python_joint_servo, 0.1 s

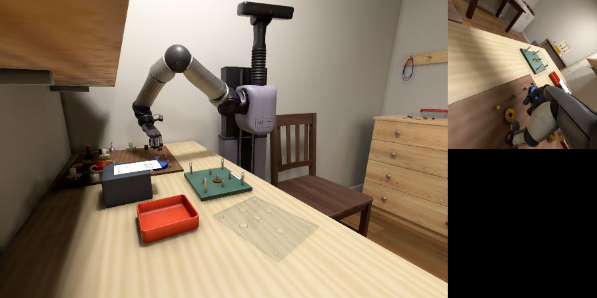R joints 143 44 -102 112 -113 89 7, 65 -471 821, 0 0 -100, 93 36 0, 23, tips 13 15 90, 13 63 91, 5 37 62, -8 34 55. Torso joints 644. Base. Camera 945 -478 1043, -92 32 -25, 33 95 0
arm.servo_j([2.502, 0.771, -1.773, 1.948, -1.971, 1.557, 0.122])
arm.gripper.move(0.023)
arm.move_thumb(0.013, 0.015, 0.090)
arm.move_index(0.013, 0.063, 0.091)
arm.move_middle(0.005, 0.037, 0.062)
arm.move_ring(-0.008, 0.034, 0.055)
torso.move(0.644)
base.move(0.000, 0.000, 0.000)

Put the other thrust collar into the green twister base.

arm.servo_j([2.501, 0.774, -1.765, 1.950, -1.967, 1.549, 0.121])
arm.move_middle(0.005, 0.037, 0.061)
